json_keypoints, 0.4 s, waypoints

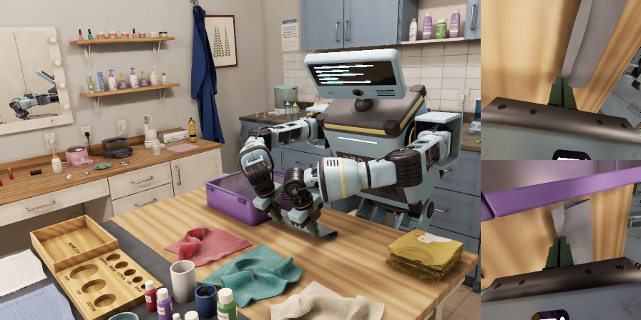R 531 -80 44, -41 -1 -91, -91 0 41, 2. L 531 85 44, -39 1 -92, -92 0 39, 2. Base. Camera 1397 818 619, -60 -75 -27, -77 64 -7
{"right": {"points": [579.6, -79.2, 153.5, 540.8, -80.1, 39.4, 520.8, -80.2, 48.3]}, "left": {"points": [577.6, 84.4, 154.8, 520.7, 85.0, 48.5, 540.8, 85.1, 40.1]}, "base": [0.0, 0.0, 0.000]}

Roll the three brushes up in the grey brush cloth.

{"right": {"points": [579.6, -79.1, 150.0, 540.6, -80.1, 36.1, 521.5, -80.2, 44.6]}, "left": {"points": [577.7, 84.4, 150.7, 521.6, 85.1, 44.2, 540.1, 85.1, 36.4]}, "base": [0.0, 0.2, 0.000]}
